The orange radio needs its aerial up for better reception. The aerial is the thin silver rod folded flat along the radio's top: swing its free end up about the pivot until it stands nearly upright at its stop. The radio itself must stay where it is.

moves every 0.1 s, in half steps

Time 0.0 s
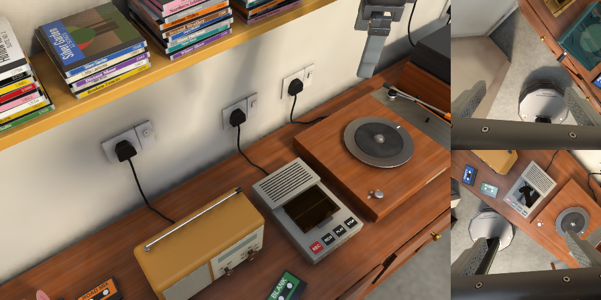C551 R550581369500600500518500598110e616493362 L466640217500600500518500598110e532612196

R504498498 L502498498
hold
R504500500
R504502506500498502500
R504502512500498506500
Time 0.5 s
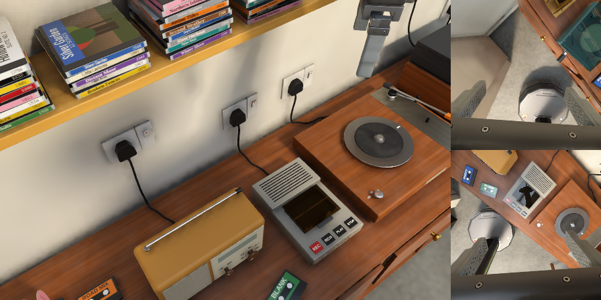C551 R550582371499600500517500599110e617494363 L466640217500600500518500598110e531612196

R504504516500498506500
R504510522500496506500
R504514526500494510500
R504516530500494512500
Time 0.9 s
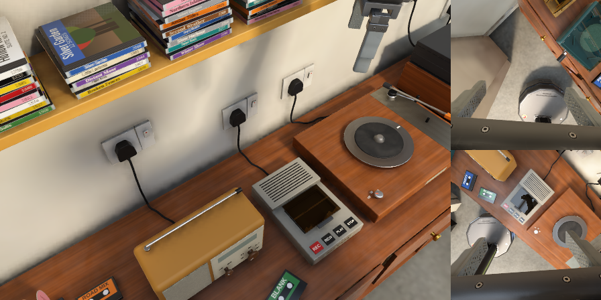C551 R550584376492600499514502599110e621500370 L466640217500600500518500598110e531612196

R504520534500494512500
R504526536500494512500
R502530538500494514500
R500536538500494516500 L502500496
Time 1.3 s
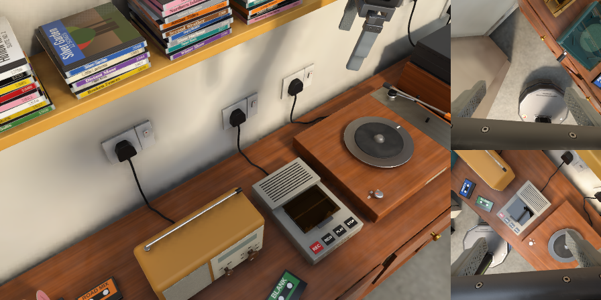C551 R549591385482598498509504600110e629513380 L466640217500600500518500598110e531612196

R500542536500496516500
R498546536502496516500
R498552534502494518500e524588534
R496558528502496520500e528608532
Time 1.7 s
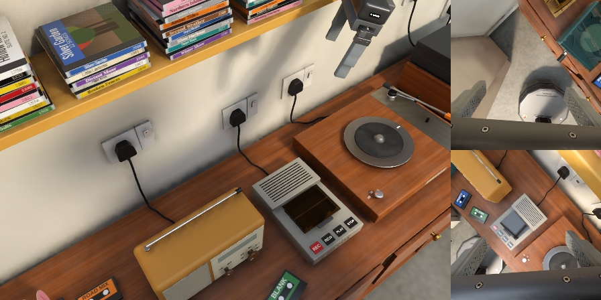C551 R547603394469595497504505600110e635531389 L466640217500600500518500598110e531612196

R494562524502496520500e522610524
R492566518502496518500e520620520
R488570510502498518500
R480572502502498518500
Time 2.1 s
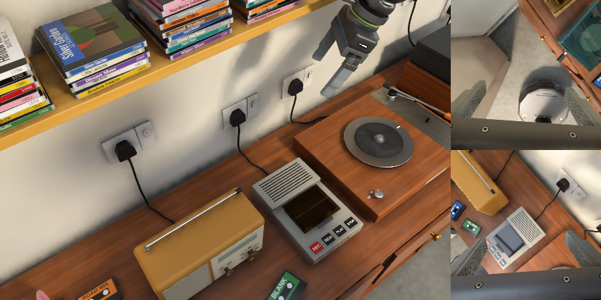C551 R543619398456590497501504600110e640555393 L466640217500600500518500598110e531612196

R476574496502498518500
R472574488502500518500
R470572480504500516500
R466570474504500516500
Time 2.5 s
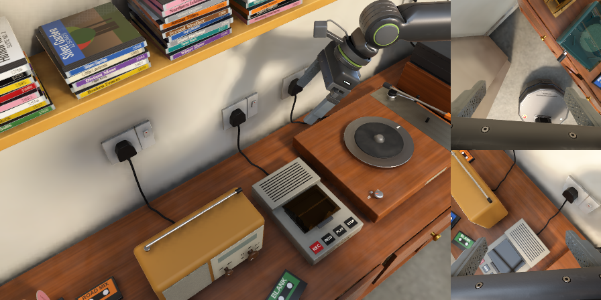C551 R536636395445584498500502600110e640583390 L466640217500600500518500598110e531612196

R464568466502500514500
R464564460502502512500
R464560456502502512500
R464554452502500512500
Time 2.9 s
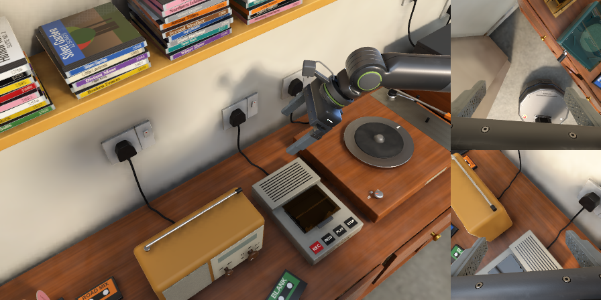C551 R527651387437578499500501600110e636607380 L466640217500600500518500598110e531612196

R464548448502500510500
R464542448500500508500
R468536448500500506500
R470530450502502506500
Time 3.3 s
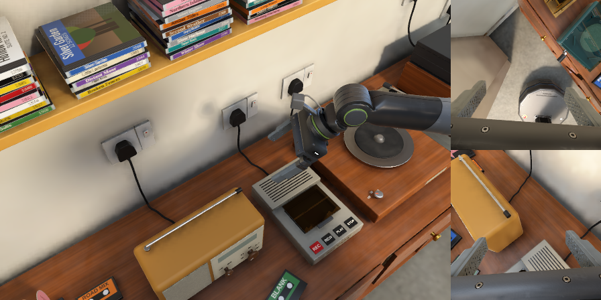C551 R519660376433574500500500600110e630623367 L466640217500600500518500598110e531612196

R472524452500502506500
R478520456500500506500
R482516462
R484510468500500502500
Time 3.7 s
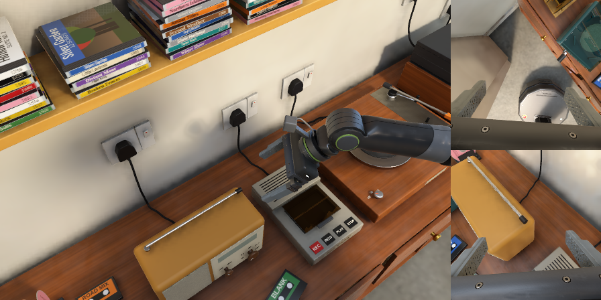C551 R514665367431572500501500600110e625632357 L466640217500600500518500598110e531612196

R488506476500500502500
R492504482
R496502490500500502500
hold
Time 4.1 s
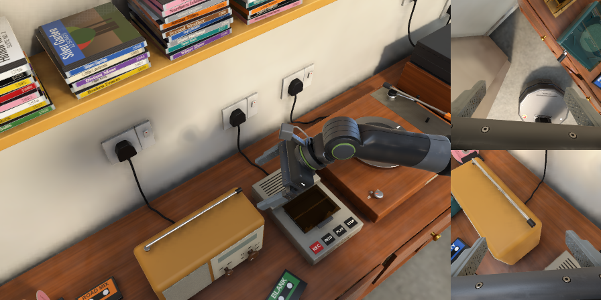C551 R512666364430571500501500600110e623634353 L466640217500600500518500598110e531612196

R504498498
hold
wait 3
R502496498
R504496496
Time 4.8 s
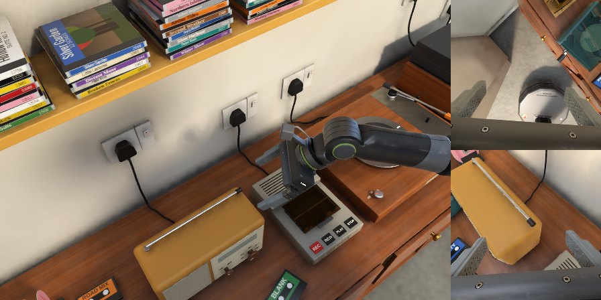C551 R512666364430571500501500600110e623634353 L466640217500600500518500598110e531612196

hold
hold
R500498498500500500460
R492502502500500500460
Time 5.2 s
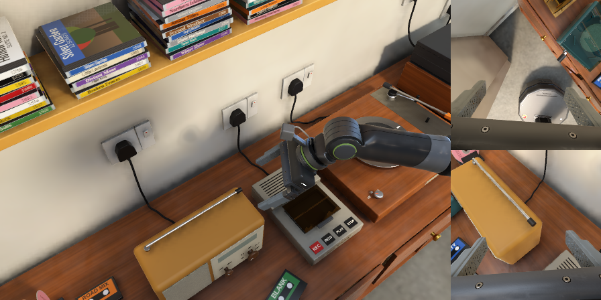C551 R512666364430571500501500600110e624634353 L466640217500600500518500598110e531612196

R482510506500500500460
R472520508
R462528508
R462532506502500500460
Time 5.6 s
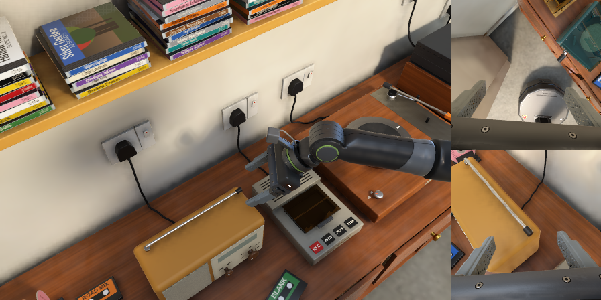C551 R505672366430571500500500600080e617635351 L466640217500600500518500598110e531612196

R466528504502500500460
R474524500500500500464
R480518500
R488512498
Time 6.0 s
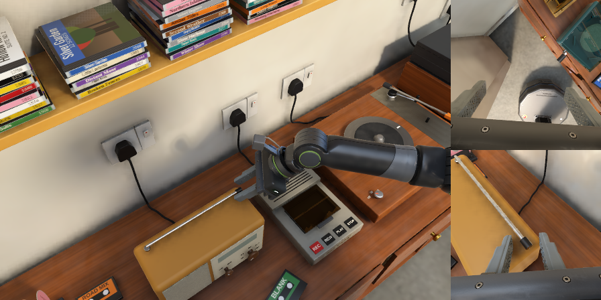C551 R499677367430571500500500600037e609635349 L466640217500600500518500598110e532612196

R494506498
hold
R500498498
hold
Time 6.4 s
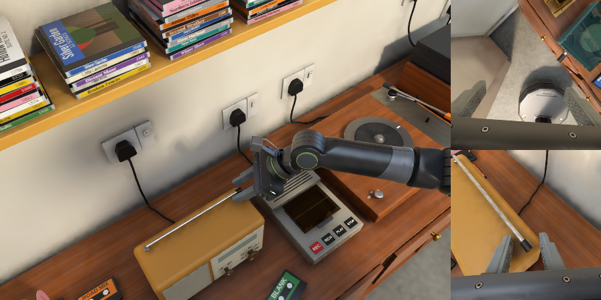C551 R498678366430571500500500600037e608635348 L466640217500600500518500598110e532612196

hold
R502498498500500500473
hold
hold
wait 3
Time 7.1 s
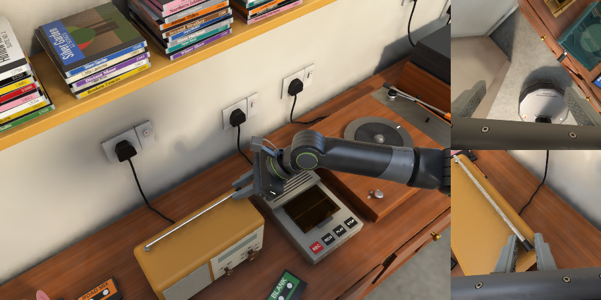C551 R498677367430571500500500600020e608635348 L466640217500600500518500598110e531612196

R500502498
R500492498 L500500498
R498480498500500500500
R496458496498496500500
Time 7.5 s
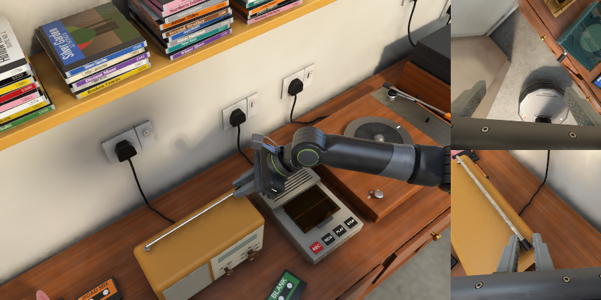C551 R498676367430572498498500600019e608635349 L466640217500600500518500598110e531612196

R492436492496492502500
R486416488486492502500
R478402482478494500500
R468398476478496498500
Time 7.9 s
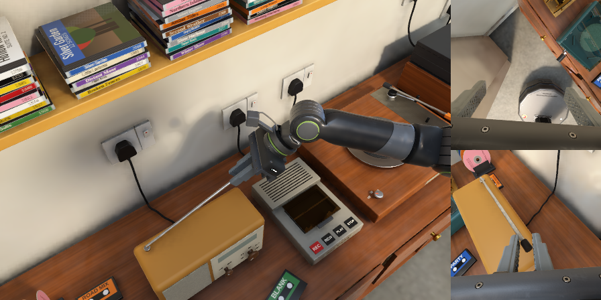C551 R496659365431572487491510599017e605629357 L466640217500600500518500598110e531612196

R460400470480500498500
R452406462484504498500
R444412456486506498500 L500500496
R438420452490508496495
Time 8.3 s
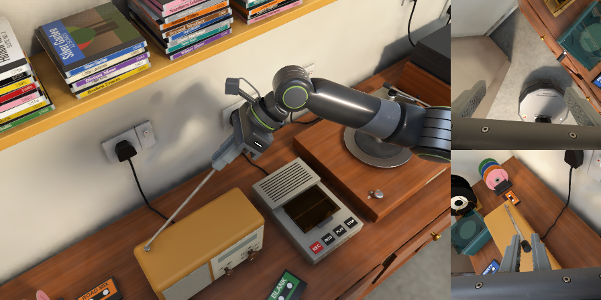C551 R487638359433571478492522597014e593622360 L467640217500600500518500598110e531612196

R432428448494512496504
R428438446500514496500
R426446444504514496500
R426456444510514498500
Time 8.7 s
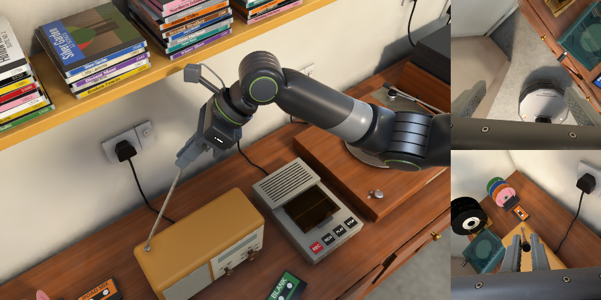C551 R472623349433573483501524597012e573616351 L466640217500600500518500598110e531612196

R430466446514514500500
R438476452516512500500 L502498498
R446484458516510500507
R456490464514506502500
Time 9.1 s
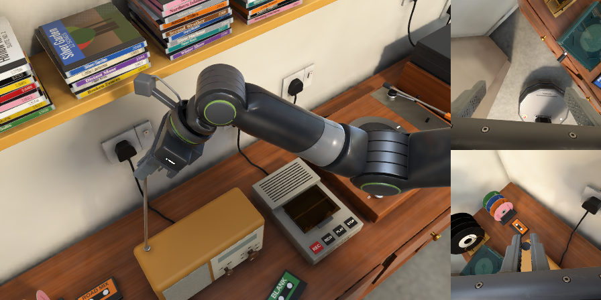C551 R457617339433574498510512599011e559612336 L466640217500600500518500598110e531612196

R466494472512504502500
R480496480508504502500
R490498488504502502500
R496500492
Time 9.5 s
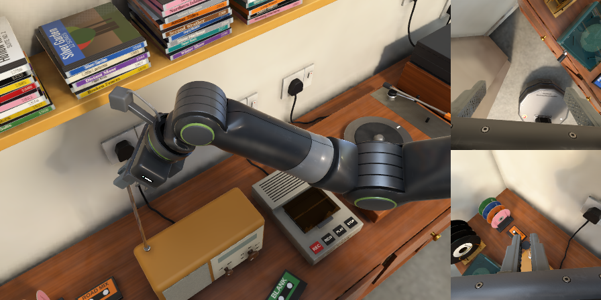C551 R451616335432573504513506599011e555610330 L466640217500600500518500598110e532612196

hold
hold
R502500496 L502500498
R502498498500500500500
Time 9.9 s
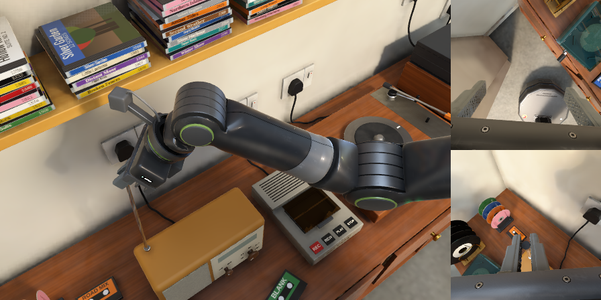C551 R451616335432573504513506599011e555609330 L466640217500600500518500598110e532612196

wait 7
R502498498500500500529
hold
hold
hold
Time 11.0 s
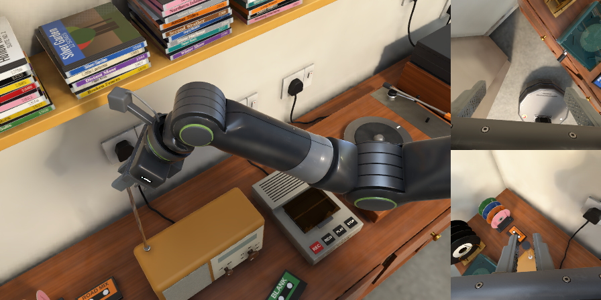C551 R451616335432573505513506599027e555609330 L466640217500600500518500598110e532612196

hold
R504498500
hold
R514496500500500502500
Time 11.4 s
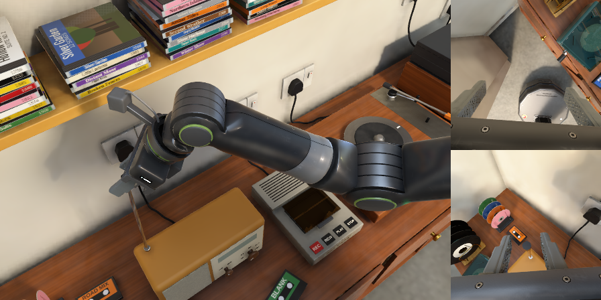C551 R451616335432573505513506599040e555609330 L466640217500600500518500598110e532612196

R530494496502500504500
R556488494502500506500
R582480492500500508500
R598476491500500510500
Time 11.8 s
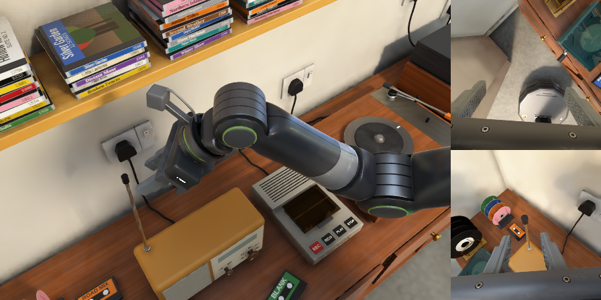C551 R465613333428569505513506599040e562618331 L466640217500600500518500598110e532612196

R600478493500500510500
R582482496500500506500
R554488496500500504500
R528494496
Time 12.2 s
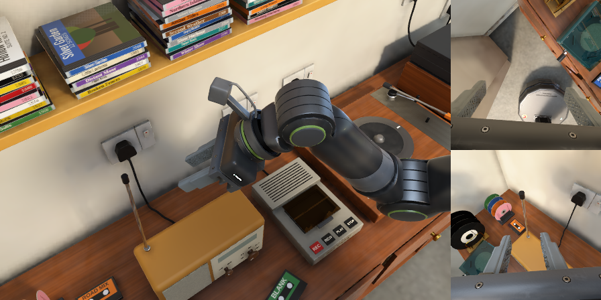C551 R481610332424565505512506599040e573626333 L466640217500600500518500598110e532612196

hold
hold
hold
hold
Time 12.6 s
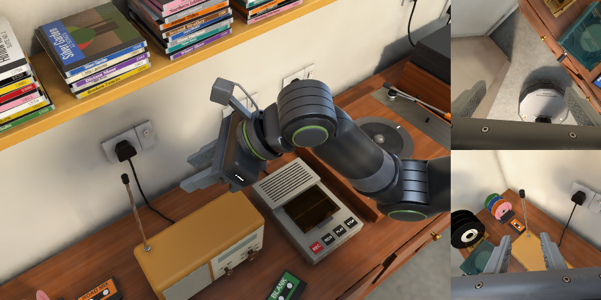C551 R481610332425565505512506599040e574626334 L466640217500600500518500598110e532612196

hold
R504498500
hold
R504498500
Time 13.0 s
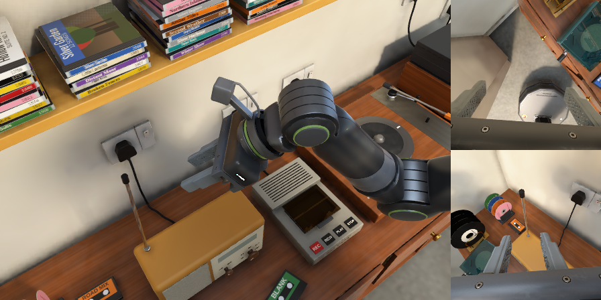C551 R481610332424565505512506599040e574626334 L466640217500600500518500598110e532612196

hold
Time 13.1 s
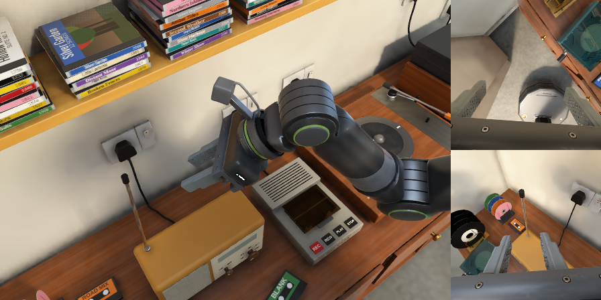C551 R481610332424565505512506599040e574626334 L466640217500600500518500598110e532612196

hold
R502498500
done
